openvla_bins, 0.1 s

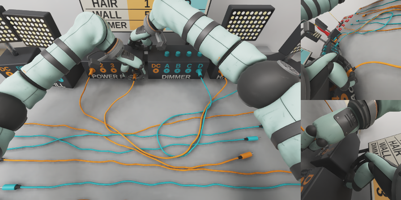R -34 -191 552, 9 31 95, -96 -22 16, 8, tips 14 25 90, 15 54 91, 6 37 63. L -55 -74 520, 0 61 80, -100 3 -2, 1, tips 15 -30 89, 16 -47 91, 6 -38 53. Base. Head 0 34. Camera 1203, 0 -61 -79

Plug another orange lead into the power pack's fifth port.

128 128 128 128 128 128 28 128 128 128 128 128 128 128 128 128 128 128 128 128 128 128 0 128 128 128 128 128 128 128 128 128 128 128 128 128 128
